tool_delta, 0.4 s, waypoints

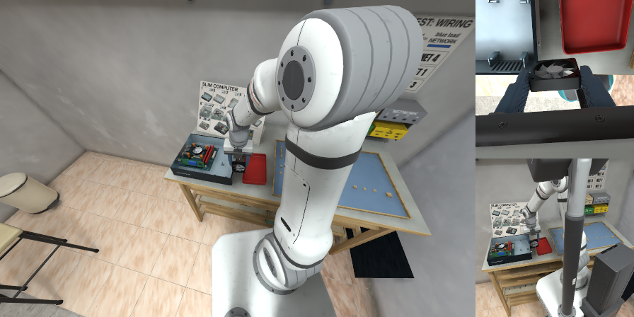R 5 539 431, 1 100 0, 99 -1 -11, 59. Base. Camera 1536, 0 76 65, 100 0 0

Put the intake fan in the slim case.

R490409515501500512490 B500500500
